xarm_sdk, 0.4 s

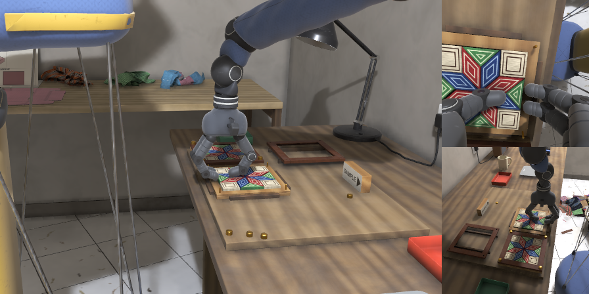R 420 73 40, -2 -1 -100, -99 12 2, 27, tips 0 -26 159, 15 24 160, -15 24 160. Camera 3 -1044 497, 33 89 -30, 94 -34 3
arm.set_servo_cartesian([420.3, 73.2, 40.3, 179.0, -0.8, -96.8])
arm.set_gripper_position(152)
arm.move_thumb(0.0, -26.2, 158.8)
arm.move_index(15.2, 23.6, 160.4)
arm.move_middle(-15.2, 23.6, 160.3)

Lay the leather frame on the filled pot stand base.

arm.set_servo_cartesian([456.5, 90.8, 63.1, 179.0, -0.8, -96.8])
arm.set_gripper_position(150)
arm.move_thumb(0.0, -26.0, 158.9)
arm.move_index(15.2, 23.2, 160.3)
arm.move_middle(-15.2, 23.7, 160.2)
